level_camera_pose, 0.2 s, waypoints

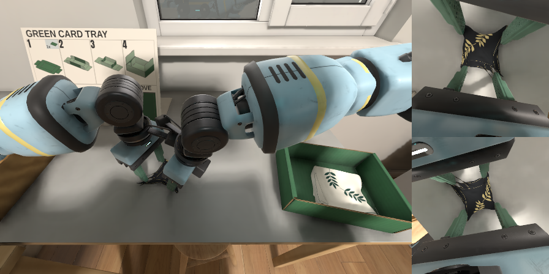R -68 356 211, -31 94 14, 44 1 90, 63. L -145 359 237, 1 100 0, -46 0 -89, 58. Base. Head 0 46. Camera 1152, 0 72 70, 100 0 0
R483589303469594514544501590063 L464590309501600500454500411058 B500500500 E500500

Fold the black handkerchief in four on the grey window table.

R483591303470594513544502590063 L463594309499600499454498411058
